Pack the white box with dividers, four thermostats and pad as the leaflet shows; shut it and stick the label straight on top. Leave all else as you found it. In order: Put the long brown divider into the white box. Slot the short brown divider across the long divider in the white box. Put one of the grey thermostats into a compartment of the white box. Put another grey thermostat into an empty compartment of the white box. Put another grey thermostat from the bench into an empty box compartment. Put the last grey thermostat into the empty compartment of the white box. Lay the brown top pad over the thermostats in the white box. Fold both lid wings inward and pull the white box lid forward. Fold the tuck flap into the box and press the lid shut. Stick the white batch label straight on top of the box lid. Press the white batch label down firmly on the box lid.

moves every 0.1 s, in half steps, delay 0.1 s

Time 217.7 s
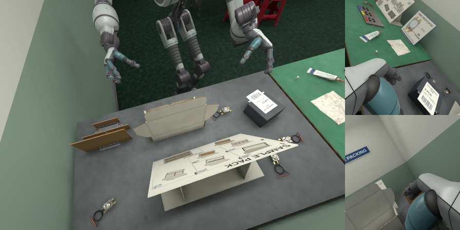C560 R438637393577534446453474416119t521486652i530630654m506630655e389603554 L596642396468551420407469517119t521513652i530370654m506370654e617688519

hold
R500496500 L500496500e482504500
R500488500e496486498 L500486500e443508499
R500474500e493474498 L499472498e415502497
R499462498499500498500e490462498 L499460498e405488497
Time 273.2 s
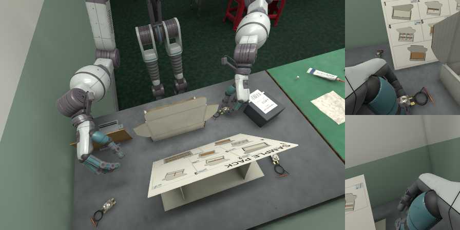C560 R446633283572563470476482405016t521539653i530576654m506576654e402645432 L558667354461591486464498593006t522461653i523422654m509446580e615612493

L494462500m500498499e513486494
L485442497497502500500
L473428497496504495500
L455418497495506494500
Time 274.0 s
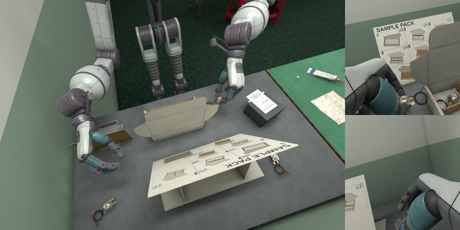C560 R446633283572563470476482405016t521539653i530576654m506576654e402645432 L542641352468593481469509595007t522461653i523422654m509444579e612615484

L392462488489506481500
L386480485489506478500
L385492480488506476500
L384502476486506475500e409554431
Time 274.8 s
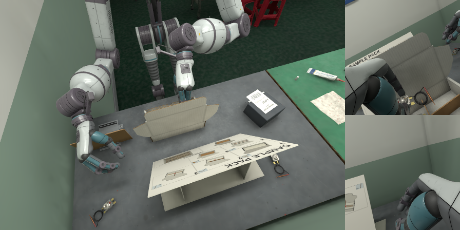C560 R446633283571563470476482405016t521539653i530576654m506576654e402645432 L499638341497594466484533593007t522461653i523422654m509444579e580633456

L418516454492510475500e437508436
L439508460494508481500e454500447
L461504470495508488500
L480502483498506494500
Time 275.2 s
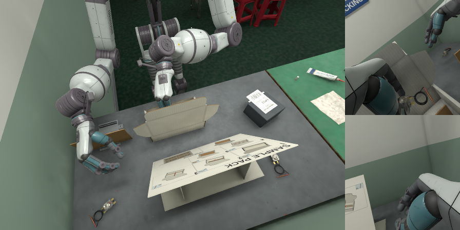C560 R446633283572563470476482405016t521539653i530576654m506576654e402645432 L486640333509592462495539592007t522461653i523422654m509444579e569634445

hold
L499498498500500500500
hold
L500500500
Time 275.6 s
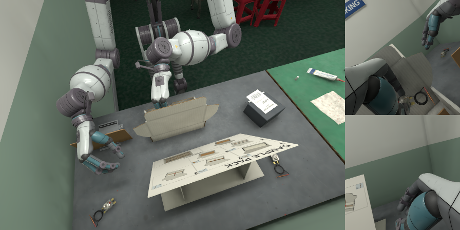C560 R446633283572563470476482405016t521539653i530576654m506576654e402645432 L485640332510592461496539592007t522461653i523422654m509444579e569634444

hold
L500506500
L500512497503502500500
L500522497506504500500
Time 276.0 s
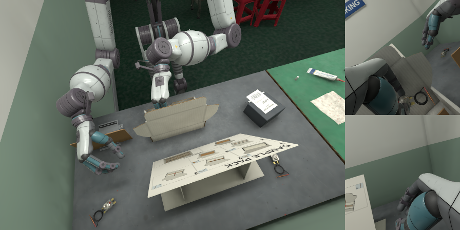C560 R446633283572563470476482405016t521539653i530576654m506576654e402645432 L485642332509592462497538592007t522461653i523422654m509444579e569634444

L500530494506504500500
L499540496506504500500
L499544496504504502500
L500540497e505502506
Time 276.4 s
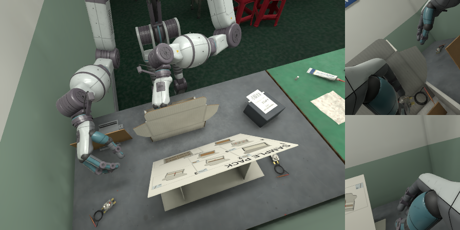C560 R446633283572563470476482405016t521539653i530576654m506576654e402645432 L485649331508593465499535594007t522461653i523422654m509444579e569634445

L500536497e505502506
L499528498
L499518498
L500510500
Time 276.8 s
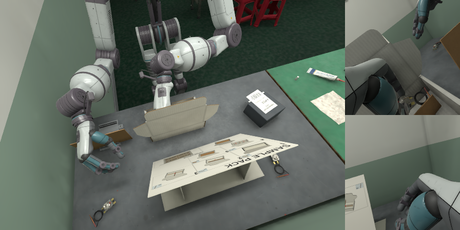C560 R446633283572563470476482405016t521539653i530576654m506576654e402645432 L485655331507594465499535594007t522461653i523422654m509444579e569635446

L500506500
L500504500
hold
hold
